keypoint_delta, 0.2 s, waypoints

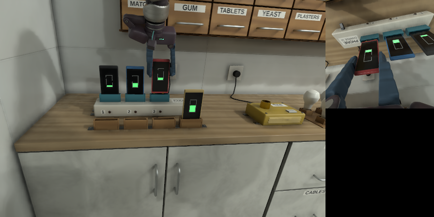R -37 158 759, -5 90 44, -99 1 -13, 74. Camera 1206, 2 38 92, 100 -5 0

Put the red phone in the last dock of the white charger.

R501506500485499498515499502
